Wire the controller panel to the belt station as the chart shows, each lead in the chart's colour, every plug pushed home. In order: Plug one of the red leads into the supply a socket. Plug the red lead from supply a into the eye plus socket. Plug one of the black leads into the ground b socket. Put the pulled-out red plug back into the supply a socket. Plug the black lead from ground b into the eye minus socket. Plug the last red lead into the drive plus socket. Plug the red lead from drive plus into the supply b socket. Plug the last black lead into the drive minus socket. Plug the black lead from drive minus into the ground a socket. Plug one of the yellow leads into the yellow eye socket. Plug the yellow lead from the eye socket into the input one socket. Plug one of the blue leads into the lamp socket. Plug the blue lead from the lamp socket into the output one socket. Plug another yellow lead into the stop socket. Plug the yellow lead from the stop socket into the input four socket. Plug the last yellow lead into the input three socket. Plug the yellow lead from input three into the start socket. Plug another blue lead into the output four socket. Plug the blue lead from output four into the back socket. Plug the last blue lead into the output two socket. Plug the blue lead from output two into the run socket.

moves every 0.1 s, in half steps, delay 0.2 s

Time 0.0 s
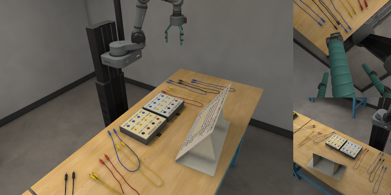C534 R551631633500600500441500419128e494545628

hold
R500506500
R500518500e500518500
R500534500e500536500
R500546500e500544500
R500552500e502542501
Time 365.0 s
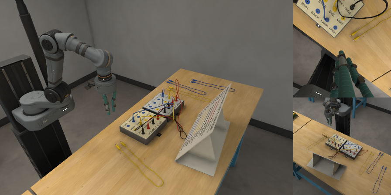C534 R444660459493600506574509434024e394567472

R555574445510506511500
R555574445511508509500
R554574447509508508500
R555572448510508507500
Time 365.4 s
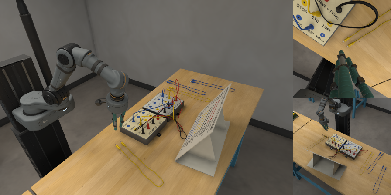C534 R456677445482597517568525431024e419583453

R554568449510506507500
R542554461507504504500
R526536474503504502500
R515516488503502499500
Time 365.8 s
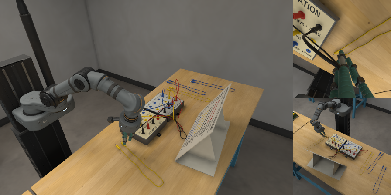C534 R465690435476594524563534430024e430601442

hold
hold
hold
R493506510502500501500
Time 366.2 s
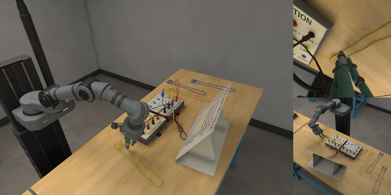C534 R468693433476593527562536430024e434611437

R485512519504502505500
R477516528507502507500
R472518532509502508500
R471520534510502507500
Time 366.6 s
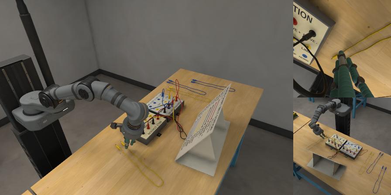C534 R465696437473592530560540431024e433610438

R474522533508502505500
R483522522506502506500
R490520512
R495518504
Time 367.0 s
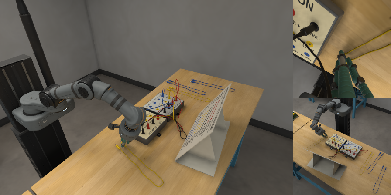C534 R459700443470588536557547433024e434610439

R499512502
R500506500
hold
hold
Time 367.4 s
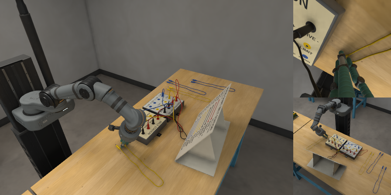C534 R459702444469588536557547433024e434611439

R500506500500498500476
hold
R500504500500500500500
hold
hold
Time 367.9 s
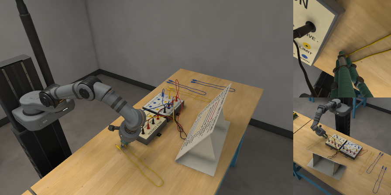C534 R459703444469588536557547433016e434611439

hold
hold
hold
hold
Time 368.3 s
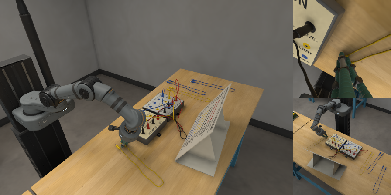C534 R459703444469588536557547433014e434611439

hold
R499494502495500497500
R499484502489500491500
R501468503482498484500e473426545
R501454506475498479500
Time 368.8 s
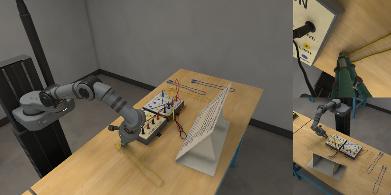C534 R459702444471590534558544432014e432606441

R501442513471500479500
R504434517469500478500
R507426519470498476500
R511420524472498477500
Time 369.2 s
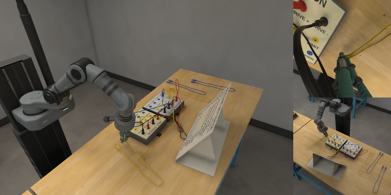C534 R459692446487598516563521426014e421585456

R511420524472500477500
R512424525472500477500
R515432531472500477500
R523446539472500477500
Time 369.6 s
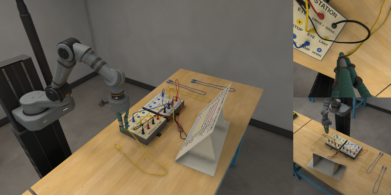C534 R461674450506600494565492425013e405572473

R531470551471500479500
R538490563469500478500
R543500573469500475500
R542502578471500474500
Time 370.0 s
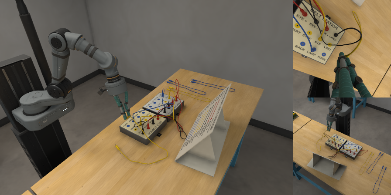C534 R467665460523594473561465429013e398569489

R542504575471500474500
R543508573471500474500
R542518568471500474500
R537532557470500473500
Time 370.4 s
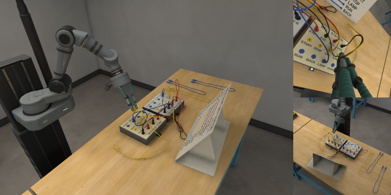C534 R476666476540580455552440440014e400572507

R526548536470500473500
R517560518471498474500
R515562503476498478500
R516556494482498484500
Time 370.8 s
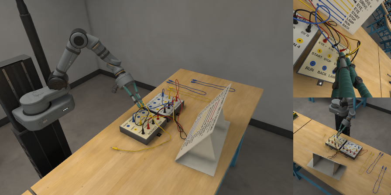C534 R482672486551562441541422453014e408581520

R515540488489498491500e532554514
R513524487
R505510492
hold
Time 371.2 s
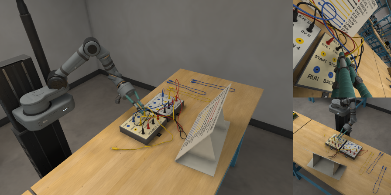C534 R486684485559546434531411465014e419597527

hold
hold
hold
hold
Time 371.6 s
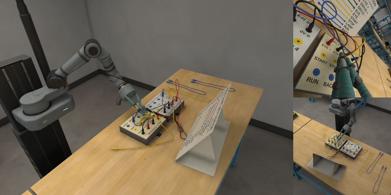C534 R487684485559546434531411465014e419597527

hold
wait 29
R500504500506500502500
R498508499511500502500
R499508497509500501500
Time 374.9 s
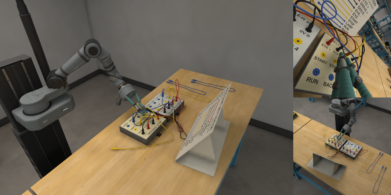C534 R487685485559547434531412465014e419596526

R501508498
R502508501
R501508503
R500510500
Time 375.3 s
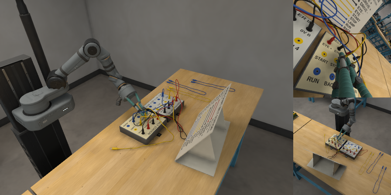C534 R487687484559551437532414460014e419596525

R500510500
hold
hold
hold
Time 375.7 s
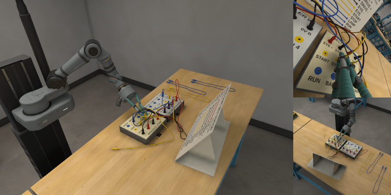C534 R486688484559550436531413461014e420597525

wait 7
R500506500511500509500
R500506500522500521500
R500504500527498525500
R498502499527498525500
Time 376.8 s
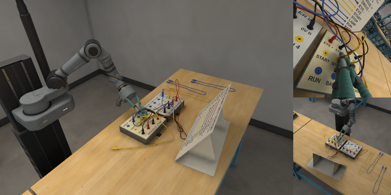C534 R486688484556556439535417456014e419593522

R498502499525498524500
R500504500521498519500
R500512500
R501520503498500499500
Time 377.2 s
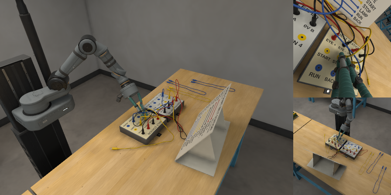C534 R486688484546574451548433443014e417587514

R501524503
R499524502
R501516498
R502514497
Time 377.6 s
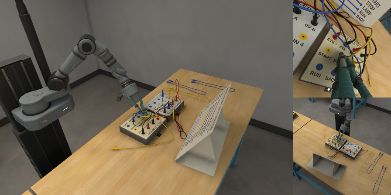C534 R486689485545576453549435442014e418587514

R501508498
R501500498503500502500
R501498498
R500496500
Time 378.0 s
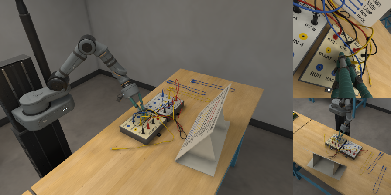C534 R486689484545576453549436441014e418587513

R500496500
hold
hold
hold
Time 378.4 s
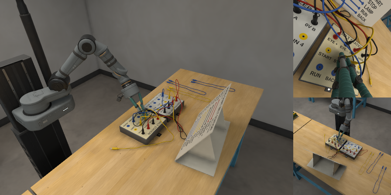C534 R487689484544578455550437441014e417586512

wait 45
R500496500498500499510
hold
hold
hold
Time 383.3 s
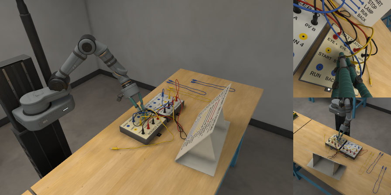C534 R487689484544577454550437441016e418586512

R497498501
R495490504
R493478507
R488464511
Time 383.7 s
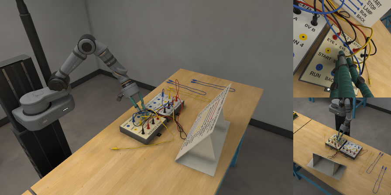C534 R487688484544577454550436441024e417586513

R483452511501498503500
R480442509502496508500
R476432504502492516500
R471424498504488524500
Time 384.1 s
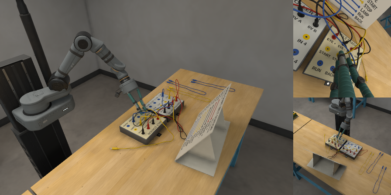C534 R483679487544578455551437441024e409579512

R464424489505484529500
R461432479505482532500
R455448463504482534500
R448470445506484535500
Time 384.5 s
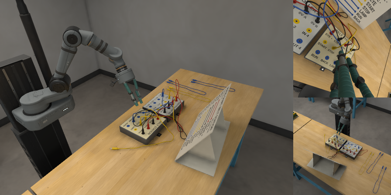C534 R476663486534586461567449446024e400571504

R443486427507484533500
R440494416508484532500
R439498410508484532500
R442502412509484530500
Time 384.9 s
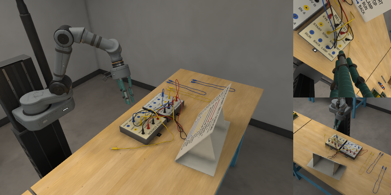C534 R467657475519593467582467453024e397569495

R454514420512484529500
R472534429515486529500
R494556439516486527500
R514576449517484525500
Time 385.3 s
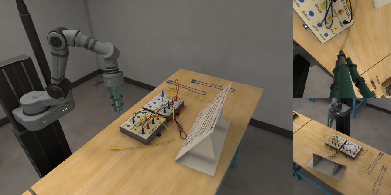C534 R454659455500598478593492464024e400569478

R524586456518482524500
R526588460521482523500
R525584461519482522500
R525578461517484521500
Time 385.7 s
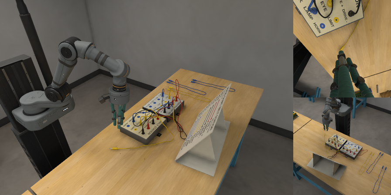C534 R456675445482598491596516476024e420582464

R521568468517486518500
R517548478512490510500
R510528485507492504500
R505510496502496501500
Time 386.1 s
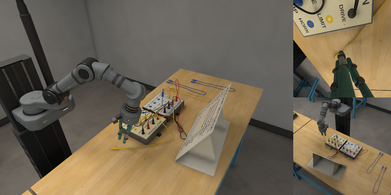C534 R461691437466594501594534490024e434602452

hold
hold
hold
R488504500501500503500
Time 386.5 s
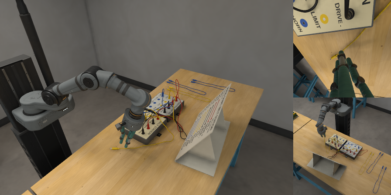C534 R462693436465594502593535493024e435604451

R476510501500500507500
R466516501500500512500
R457520503501500513500
R456522505501500513500
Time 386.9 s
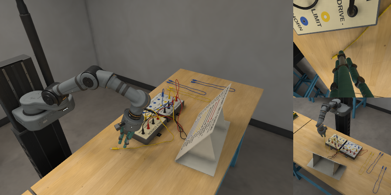C534 R459695436462592502592538493024e435604451

R460520503501502513500
R472522503
R486522500501500503500
R494516501
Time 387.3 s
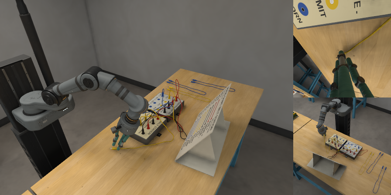C534 R450700437453588503588547493024e436605450

R499510502
R502506501
hold
hold
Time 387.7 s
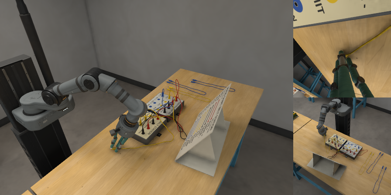C534 R448702437453588503588547494024e436606450

R500504500500500500476
hold
hold
R501504498
R501502498
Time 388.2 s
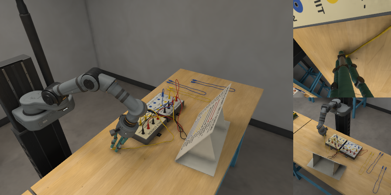C534 R448703437453588503588547494017e436606450

hold
hold
hold
hold
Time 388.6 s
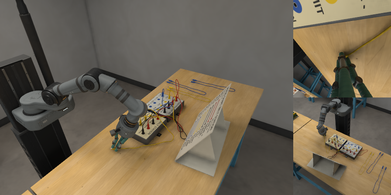C534 R448703437453588504588548493014e436607450

hold
R500492500496502495500
R500480500493504488500
R502460504489506481500e465434528
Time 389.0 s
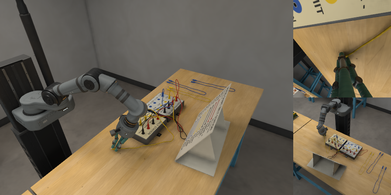C534 R448702437454589503588546492014e435605451

R506444506485508476500e452420540
R519430515484508473500
R534420517483508472500
R542416520483508472500
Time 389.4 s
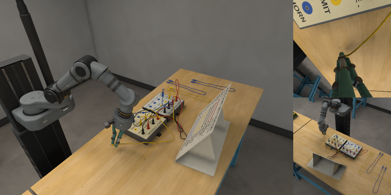C534 R450691439471596495595528484014e425588458

R547414523483506472500
R550414526484506473500
R551418528484506473500
R554434538484506473500
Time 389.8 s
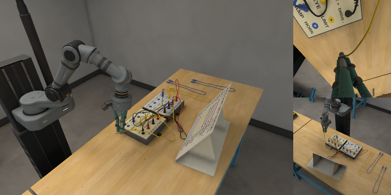C534 R459674443489598485597507477014e416579467

R558454550484504473500
R563472565487504472500
R568488575488504471500
R569494578489504469500
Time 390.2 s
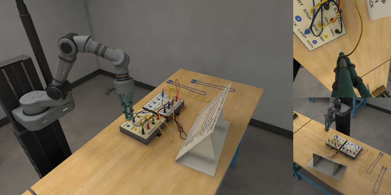C534 R473661454511596473594481473014e409573481

R569494581489502469500
R569494581491502470500
R567496580492504468500e508516568
R558504583493504467500
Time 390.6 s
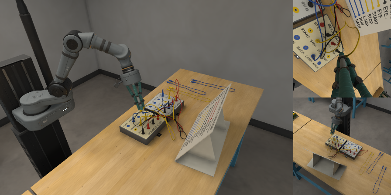C534 R488660471531588464587459473014e411575494

R545510589493504467500
R528518592493506467500
R516528596494506465500
R510536598494506465500
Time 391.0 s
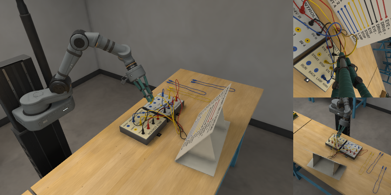C534 R499662490549577458573438472014e411579510

R508540591494508465500
R507552566494510465500
R508564539494508465500
R513566513495506471500
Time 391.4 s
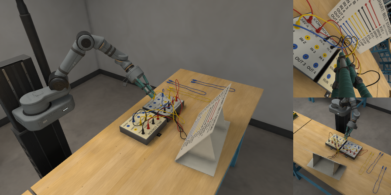C534 R501669508563562453556422472014e412584524

R515560495497506479500
R513542487499504487500
R512524486
R507510490
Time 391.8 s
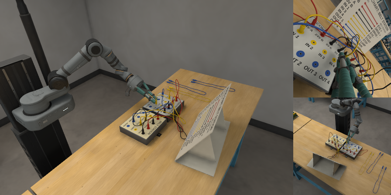C534 R504683511571547447538412472014e420601535

hold
hold
hold
R501506498501500503500
R501510498502500504500
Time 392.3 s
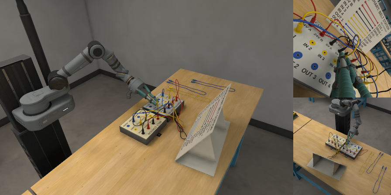C534 R505684509571547448537412472014e421602534

R500510500
R500508500502500501500
R500508500
R498510499
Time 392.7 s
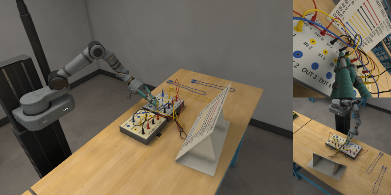C534 R505686509570548448539413471014e422602534

R500510500
R500510500
hold
hold
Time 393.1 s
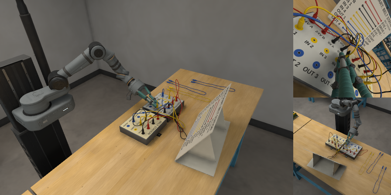C534 R505688509570549448539413471014e422603534

hold
R501506498507500512500
R501506498515500521500
R498504499519498526500
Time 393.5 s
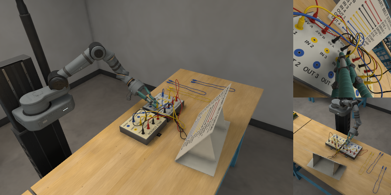C534 R505688509569551449541414469014e422603533

R498502499517498525500
R498502499516500523500
R500502500516500523500
R500502500518500524500
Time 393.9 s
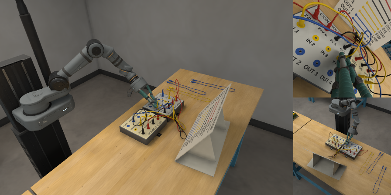C534 R505689509558570457556428458014e422596526

R500504500515500521500
R500510500506498509500
R499518502499498497500
R498522503498500496500
